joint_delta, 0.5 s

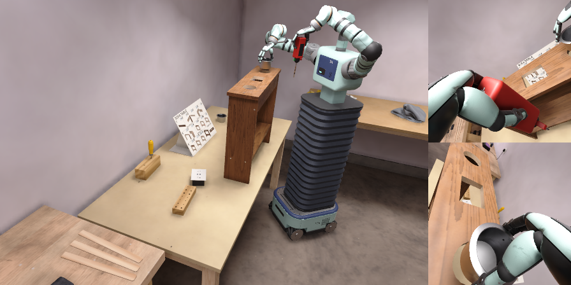R joints 84 61 -48 116 112 -108 94, 444 -128 1350, -2 3 -100, 98 22 -1, 81, tips 13 -12 103, 17 89 104, 3 77 106. L joints 109 77 -58 106 133 -99 71, 410 169 1493, 4 -8 -100, -92 38 -7, 32, tips 30 -16 104, 15 -63 105, 3 -58 104. Torso joints 435. Base. Camera 1364 1618 1787, -28 -83 -47, -95 30 4

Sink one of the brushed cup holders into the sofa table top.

R485500500511484512501487t500514503i498488502m501493499 L501500500499502499500486t496475493i501514497m501507497 B500500500
